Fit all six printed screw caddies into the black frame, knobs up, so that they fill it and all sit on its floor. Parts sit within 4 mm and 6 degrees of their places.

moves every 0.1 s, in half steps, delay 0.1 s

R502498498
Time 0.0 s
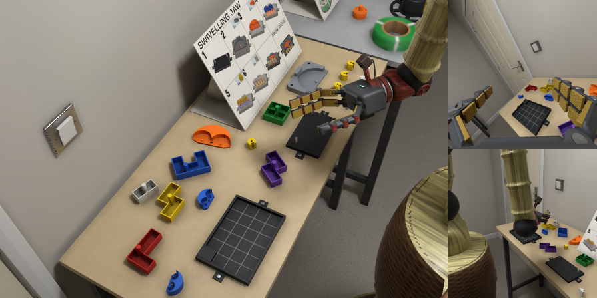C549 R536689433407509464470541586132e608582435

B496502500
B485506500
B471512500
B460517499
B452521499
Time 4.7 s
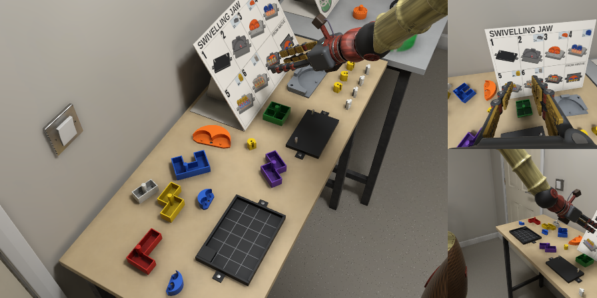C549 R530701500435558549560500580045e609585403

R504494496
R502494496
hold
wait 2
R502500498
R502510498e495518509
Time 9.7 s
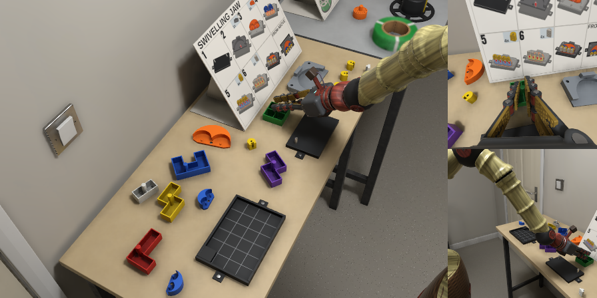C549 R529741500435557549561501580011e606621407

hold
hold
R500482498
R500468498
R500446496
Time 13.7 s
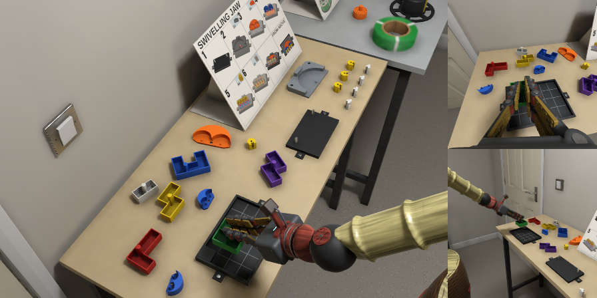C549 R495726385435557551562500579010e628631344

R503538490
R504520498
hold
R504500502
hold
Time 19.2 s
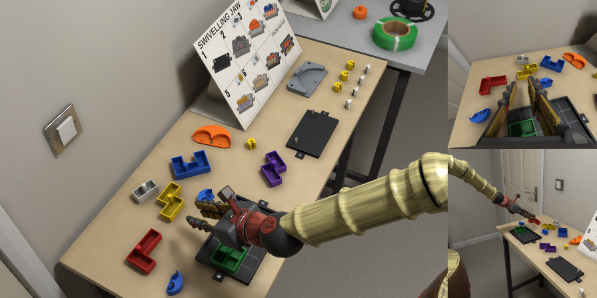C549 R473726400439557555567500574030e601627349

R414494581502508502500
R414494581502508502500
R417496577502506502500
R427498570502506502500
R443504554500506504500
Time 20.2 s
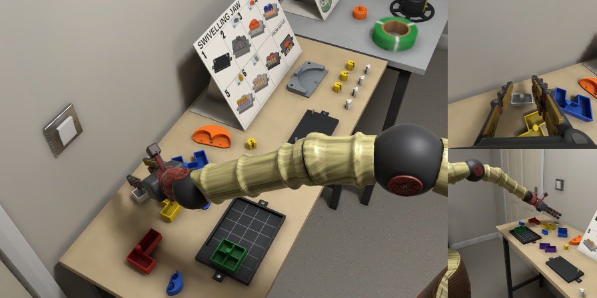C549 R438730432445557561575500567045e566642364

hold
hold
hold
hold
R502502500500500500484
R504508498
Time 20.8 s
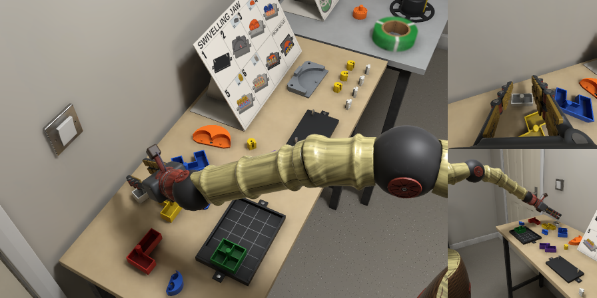C549 R438731432445556562574500567045e566642364

R503518494500502502500
R503524492500502504500
R503526494
R504526498
R504516500
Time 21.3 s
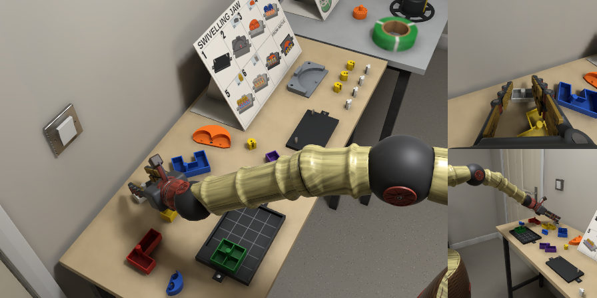C549 R438737430445555562575501566045e565647364

R504510500
hold
hold
R504496500500500500468
Re483486508
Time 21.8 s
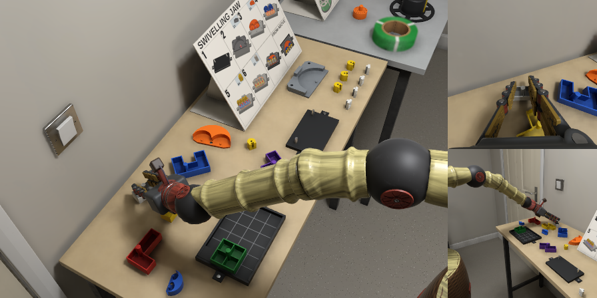C549 R438740430445555562575501566029e564649364

hold
hold
Re488496505
hold
hold
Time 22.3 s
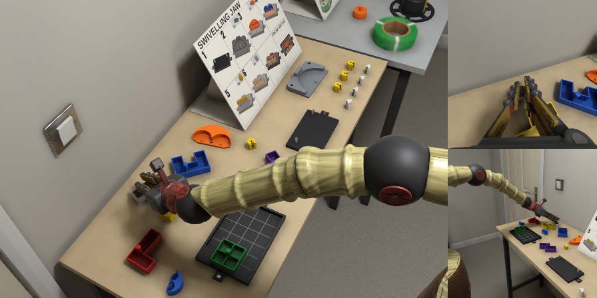C549 R438740430445555562575501566011e563647364

hold
hold
hold
R502484500
R502468500
R504446498
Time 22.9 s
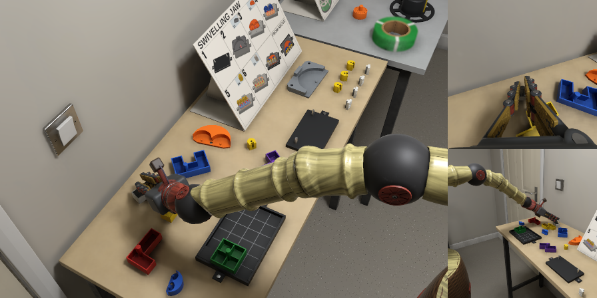C549 R438739431445555562575501566010e563646364

R510432495498498500500
R528430483498494500500
R549436467500492500500
R571456451500488500500
R585472441500484500500
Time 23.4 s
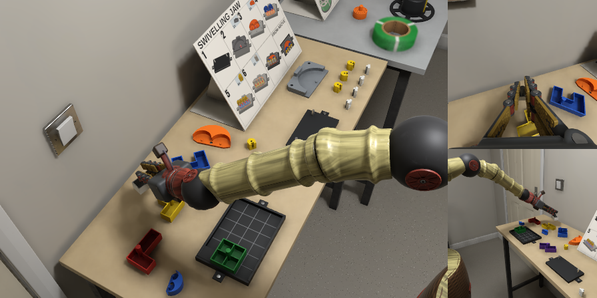C549 R443724427442555560572501569010e572634362

R594488436500482500500
R600496432500482498500
R603502429498480498500
R603502429498480498500
R596510434498482498500
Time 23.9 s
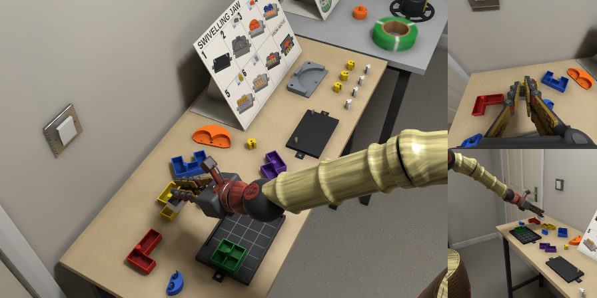C549 R468720409432554549560501580010e600626353

R585520441498484498500
R560534458500488498500
R536544476500494498500
R515540490
R506526497
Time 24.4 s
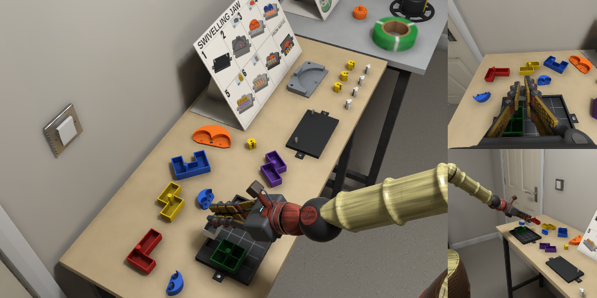C549 R487727396427555541549501587010e621631347

hold
R506498499
hold
hold
R502498500
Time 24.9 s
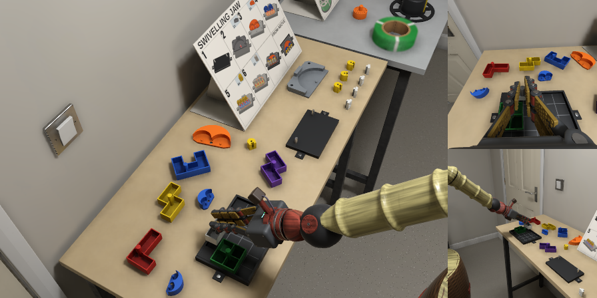C549 R487730395427555540549501587010e621632347

hold
hold
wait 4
R502498500
R500502500500498500500e486496503
R500502500
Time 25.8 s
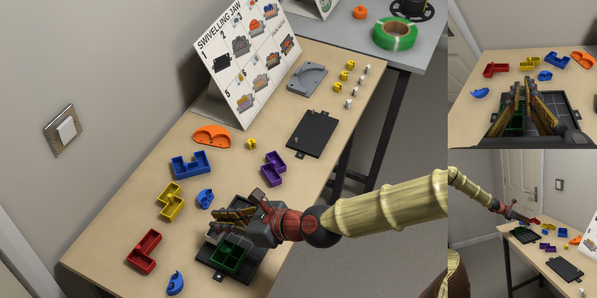C549 R487731395427555540549501587010e620632348

R500502500
R504504500
R504502500
R504502500
R504504500
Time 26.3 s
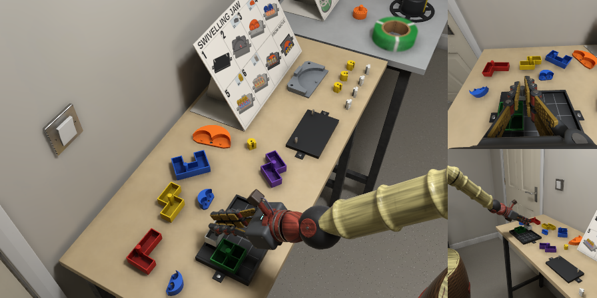C549 R487733395427555540549501587010e618632348

R504504500
R504504500
R504506500
R504506500
R504506500
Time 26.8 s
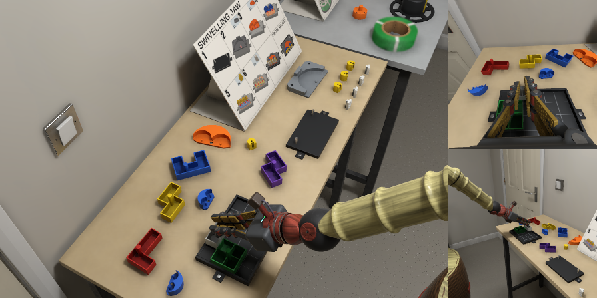C549 R487735395427555540548501587010e617632348

R504506500
R502506500
R502506500
R502504500
R502504500
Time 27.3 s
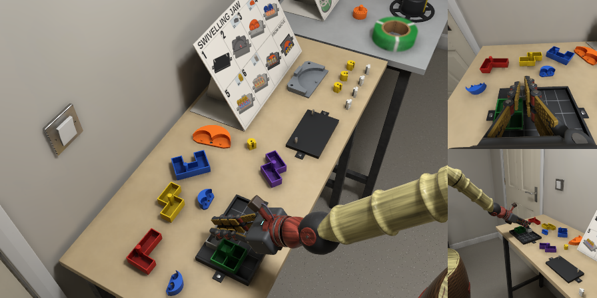C549 R487738395427555540548501587010e616633349

R502502500
R502500500
hold
hold
R502498500500500500513
hold
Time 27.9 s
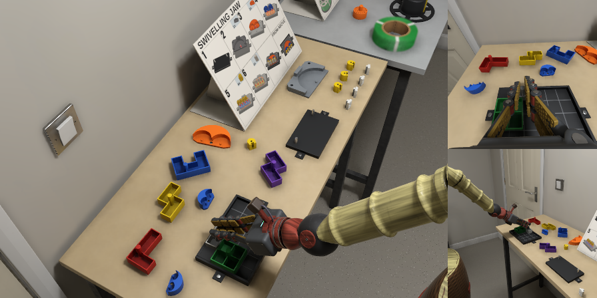C549 R487739395427555540549501587010e615633349

hold
hold
hold
hold
hold
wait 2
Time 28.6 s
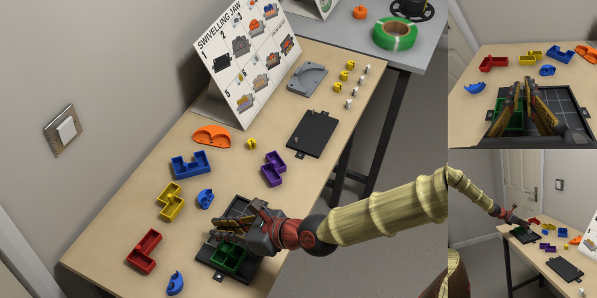C549 R487739395427555540549501587014e614633349

R504494500
hold
hold
hold
R502486500
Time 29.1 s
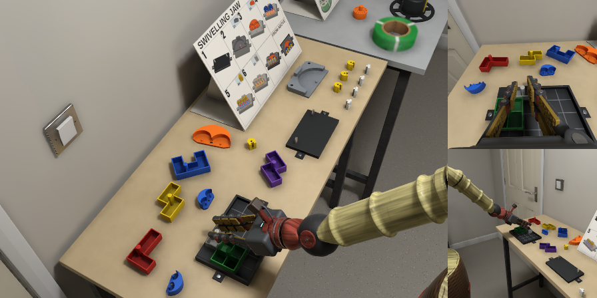C549 R487739395427555540549501587023e615633349

R500472502
R495454507
R485444516500502500523
R461448536500504500500
R439464554500506500500
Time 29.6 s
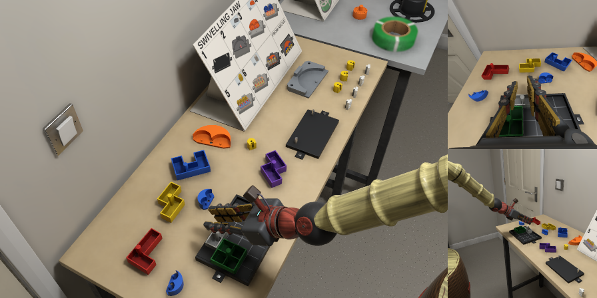C549 R484729398427555541549501587023e614628349

R422480568500508500500
R419492573500510500500
R426500568502510500500
R440508558502508500500
R454516543
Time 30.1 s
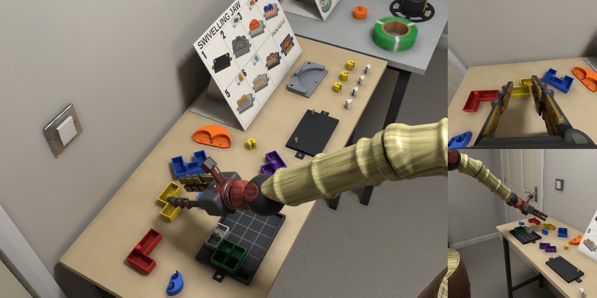C549 R463728416432556546556500583046e593626358

R469520529500504502500
R486518518
R497512506
R502506500
hold
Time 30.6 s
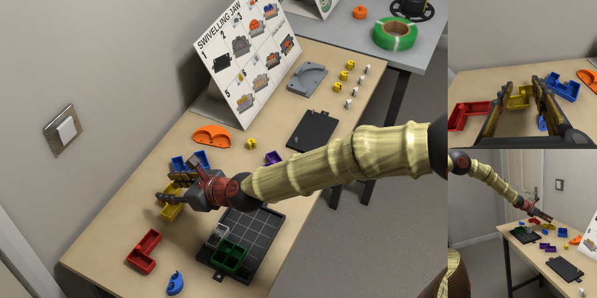C549 R456733422433556548558500582046e583632362

hold
hold
hold
R504496502
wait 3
R502504500500500502484
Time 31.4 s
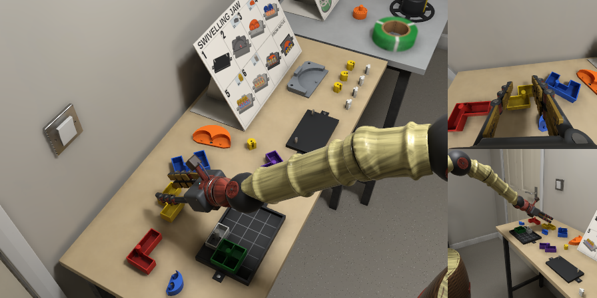C549 R456733422432556548558500582046e583632362

R502512502
R504520504
R504522504500502502500
R504520502
R502510500
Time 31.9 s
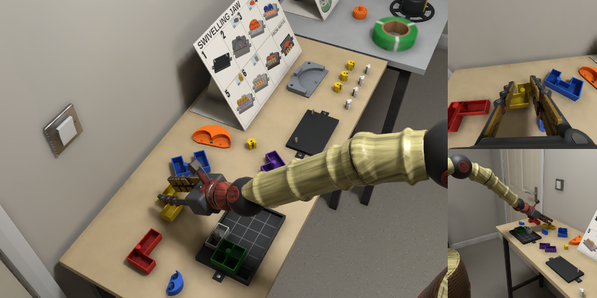C549 R456738422432555548558501581034e583637363

hold
hold
R504496500500500500470
hold
hold
hold
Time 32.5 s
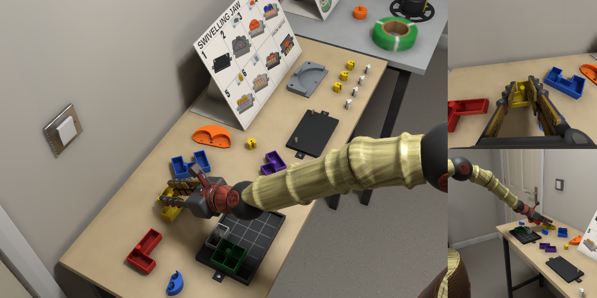C549 R456740422432555548559501581030e583638363

hold
hold
hold
hold
hold
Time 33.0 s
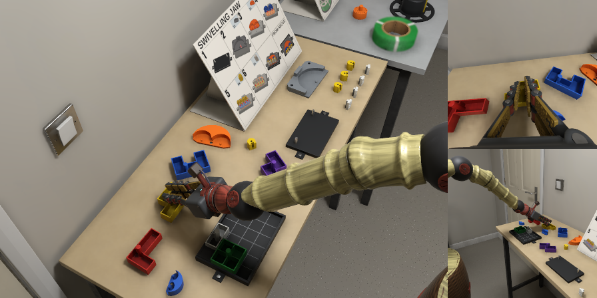C549 R456740422432555548559501581011e583638363

hold
hold
hold
R502484500
R502470500
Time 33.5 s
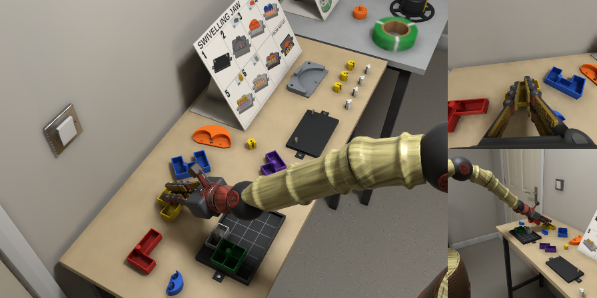C549 R456740422432555548559501581010e583638363

R504448500
R510434497
R527430489
R550438477500498500500
R575452466
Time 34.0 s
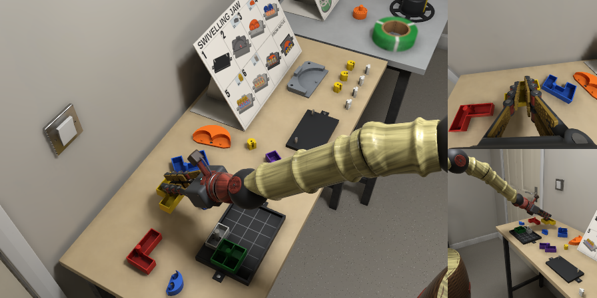C549 R458727421432555548559501581010e587628361

R594468458
R606486453
R608498451
R600512454498500498500
R587524461498498498500
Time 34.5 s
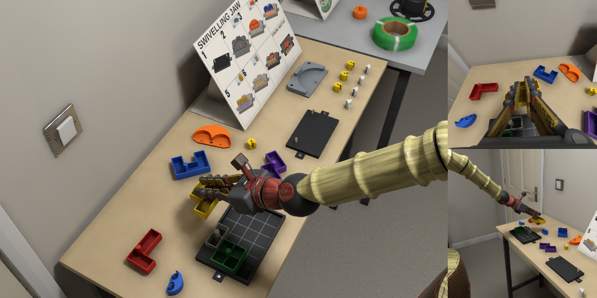C549 R483720410431554548558501582010e611620352

R560538474
R535544484e506518497
R516538494e486510503
R506524499e484506504
R504508500
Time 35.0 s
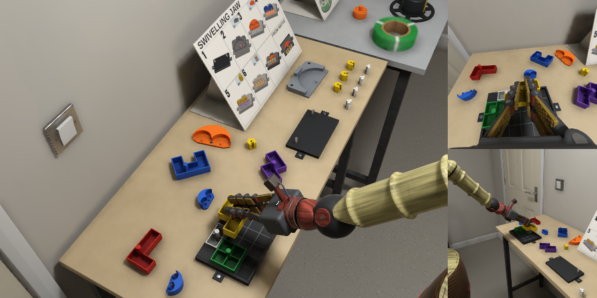C549 R496729403431555547557501582010e620623349

hold
hold
hold
hold
hold
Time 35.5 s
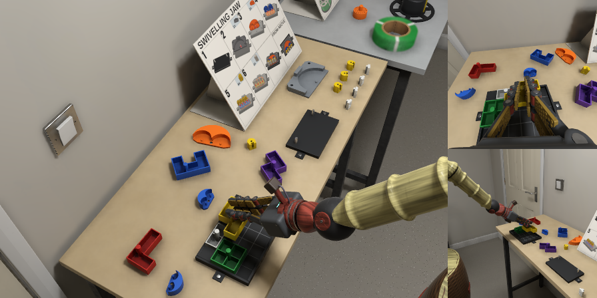C549 R496730403431555547557502582010e619623349

hold
R504498500
R504502502
R502504502502500500500
R502504502
R502502500
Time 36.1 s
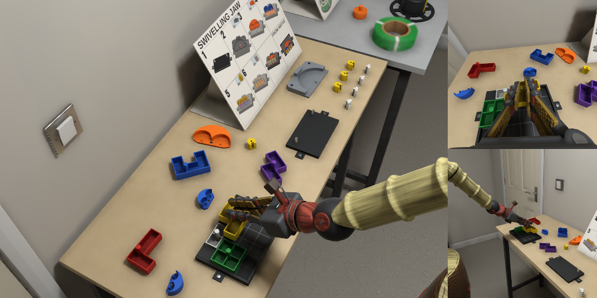C549 R496731404431555547557501582010e619624349

R504502500
R504502500
R502502500
R502502500
R502506500
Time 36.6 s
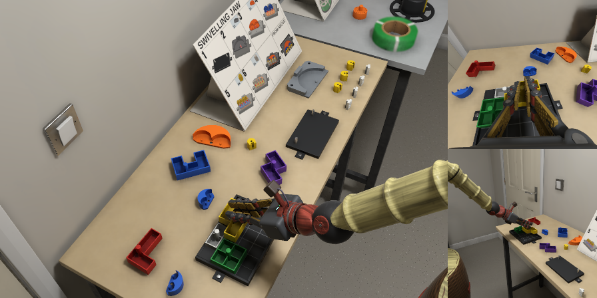C549 R496733404431555547557501582010e618625349

R504506500
R504506500
R504506500
R502506500
R502506500
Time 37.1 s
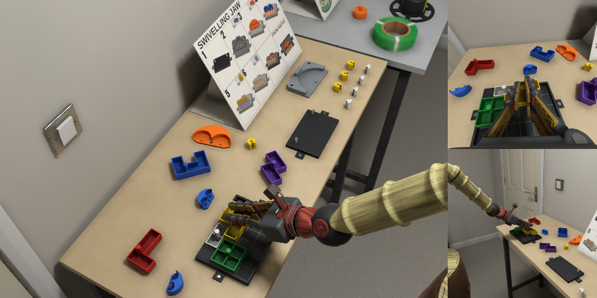C549 R496736404431555547557501582010e618627349

R502506500
R502506500
R502504502
R502504502
hold
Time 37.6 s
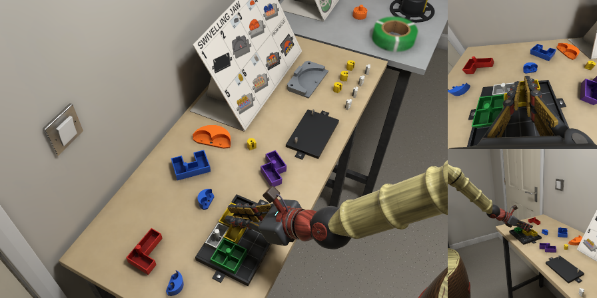C549 R496738404431555547557501582010e617629350

R504500500
hold
hold
R502498500500500500512
hold
hold
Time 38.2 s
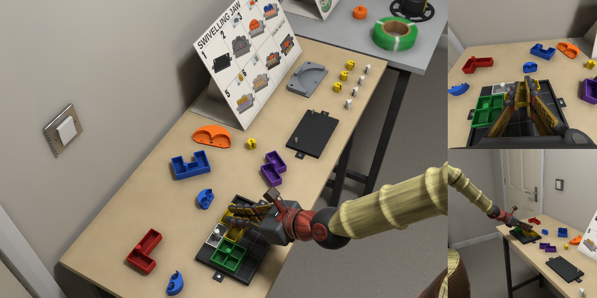C549 R496739404431555547557501582010e616629350

hold
hold
hold
hold
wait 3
R504484500
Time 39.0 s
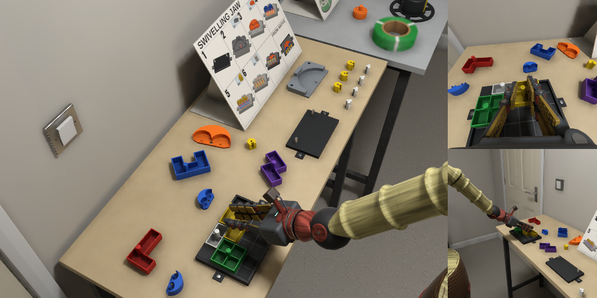C549 R496739404431555547557501582022e616629350

R504468502
R511448513500502500500
R519436532498508498523
R536446561498514498500
R553466587498520496500
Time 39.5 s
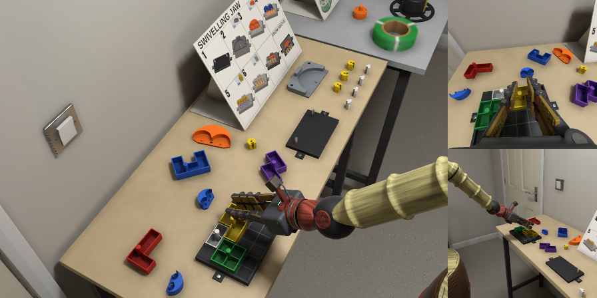C549 R498730407432556549559501581023e620623349

R567484604498524496500
R569492610498526496500
R567498606500526496500
R562502596500524496500
R552512577500520496500
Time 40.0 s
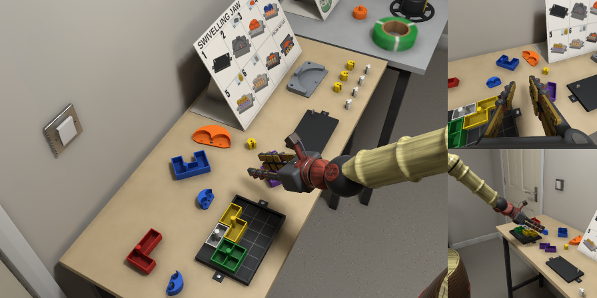C549 R514725434445559559574501567038e621617354

R540518558500514498500
R526520536500510500500
R516516517
R507508505
R504500502
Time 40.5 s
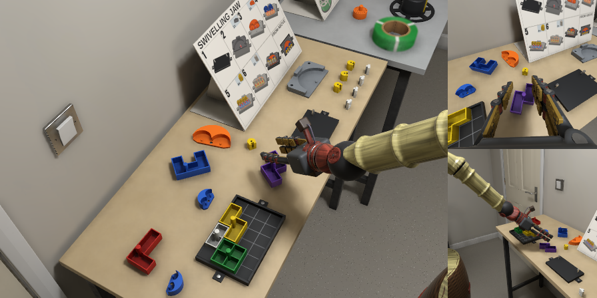C549 R523730447453560564581500559045e619619358

hold
hold
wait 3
R502502500500500500484
R502508500
R504518500
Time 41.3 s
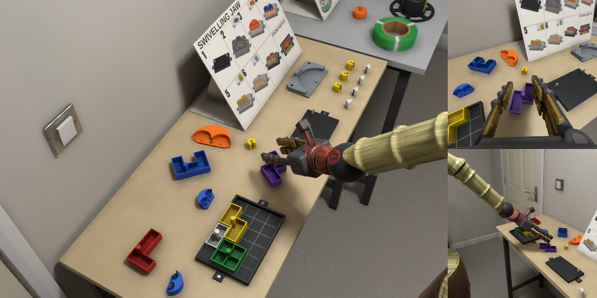C549 R523732448453560565581500558045e618620358

R504526498500502502500
R504528498
R504524498
R504516500
R504508500
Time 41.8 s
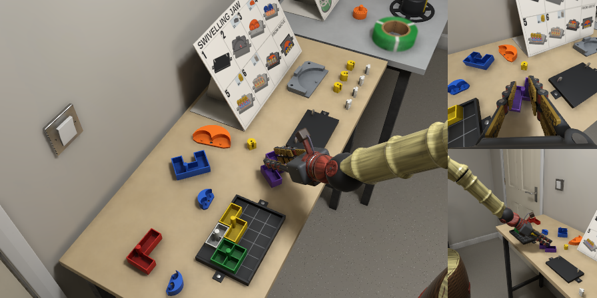C549 R523739447453560565582501558030e617625359

hold
hold
hold
R502498500500500500470
hold
hold
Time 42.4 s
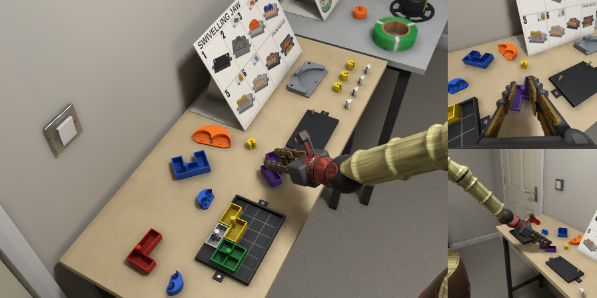C549 R523740447453560565582501558029e617626359

hold
hold
hold
hold
hold
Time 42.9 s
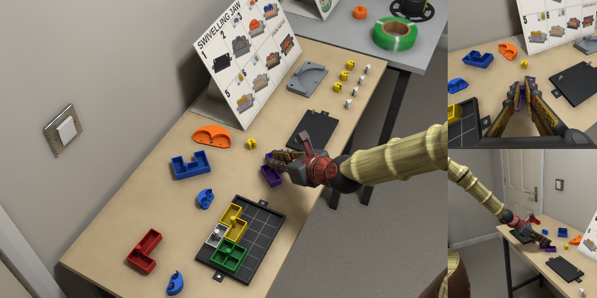C549 R523740447453560565582501558011e616626359

hold
hold
hold
hold
R502482502
